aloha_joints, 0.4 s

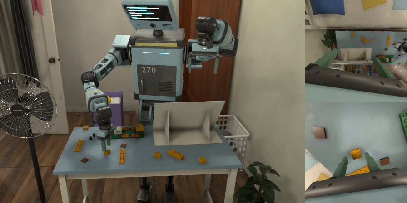R joints 76 29 -86 67 73 -73 -44, 539 -221 49, 0 0 -100, -99 10 0, 52. L joints 122 35 -81 68 98 -115 36, 530 281 512, 0 0 -100, 0 -100 0, 110. Torso joints 500. Base. Camera 1725 229 828, -92 -14 -38, -15 99 0
[2.127, 0.616, -1.413, 1.189, 1.718, -2.007, 0.627, 1.00, 1.333, 0.501, -1.507, 1.163, 1.269, -1.282, -0.775, 0.47, 0.500, 0.000, 0.000, 0.000]

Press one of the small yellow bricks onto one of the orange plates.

[2.126, 0.616, -1.413, 1.188, 1.718, -2.007, 0.627, 1.00, 1.320, 0.491, -1.512, 1.141, 1.262, -1.263, -0.818, 0.47, 0.500, 0.000, 0.000, 0.000]
